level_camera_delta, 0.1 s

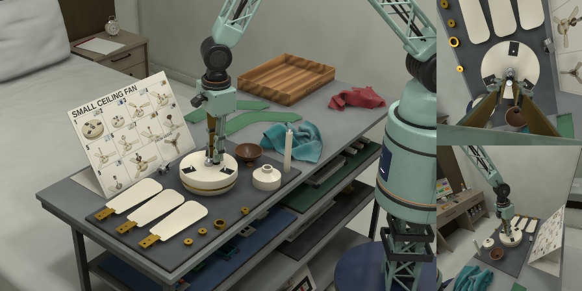R -6 965 1578, 0 100 0, -46 0 89, 19. Base. Camera 1885, 0 51 86, 100 0 0

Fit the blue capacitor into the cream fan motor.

R500501500500500500513 B500500500
